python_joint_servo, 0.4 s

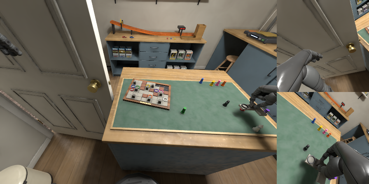R joints 115 109 -97 101 84 -66 3, 350 -606 954, 0 0 -100, 98 -19 0, 2, tips 15 35 124, 16 60 125, 6 45 63, -10 42 56, -22 42 51. L joints 119 65 -65 107 -92 104 -140, 425 322 1192, 0 0 -100, -100 0 0, 96, tips 15 12 123, 21 -106 124, 4 -106 125, -13 -107 122, -28 -104 102. Torso joints 239. Base. Camera 119 -13 1331, 71 -10 -70, -13 -99 1
right.servo_j([2.000, 1.895, -1.687, 1.757, 1.469, -1.150, 0.058])
right.gripper.move(0.002)
right.move_thumb(0.015, 0.035, 0.124)
right.move_index(0.016, 0.060, 0.125)
right.move_middle(0.006, 0.045, 0.063)
right.move_ring(-0.010, 0.042, 0.056)
right.move_little(-0.022, 0.042, 0.051)
left.servo_j([2.072, 1.134, -1.133, 1.860, -1.604, 1.811, -2.440])
left.gripper.move(0.096)
left.move_thumb(0.015, 0.012, 0.123)
left.move_index(0.021, -0.106, 0.124)
left.move_middle(0.004, -0.106, 0.125)
left.move_ring(-0.013, -0.107, 0.122)
left.move_little(-0.028, -0.104, 0.102)
torso.move(0.239)
base.move(0.000, 0.000, 0.000)

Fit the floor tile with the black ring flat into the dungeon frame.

right.servo_j([1.937, 1.721, -1.687, 1.903, 1.311, -1.151, 0.466])
right.gripper.move(0.000)
right.move_thumb(0.016, 0.047, 0.120)
right.move_index(0.017, 0.049, 0.121)
right.move_middle(0.006, 0.044, 0.063)
right.move_little(-0.021, 0.041, 0.052)
left.servo_j([2.070, 1.135, -1.134, 1.862, -1.605, 1.808, -2.440])
